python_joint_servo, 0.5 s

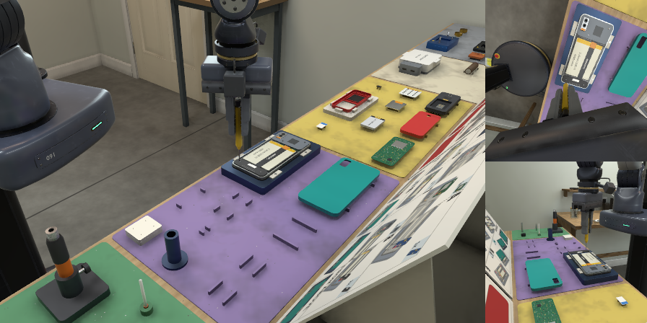R joints -18 38 97 0 45 92, 458 129 99, 0 0 -100, 96 27 0, 11. Torso joints 545. Base. Camera 713 -456 449, -33 77 -55, 92 38 -1
arm.servo_j([-0.314, 0.668, 1.693, -0.003, 0.778, 1.610])
arm.gripper.move(0.011)
torso.move(0.545)
base.move(0.000, 0.000, 0.000)

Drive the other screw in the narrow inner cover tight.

arm.servo_j([-0.317, 0.668, 1.696, -0.002, 0.780, 2.752])
arm.gripper.move(0.000)
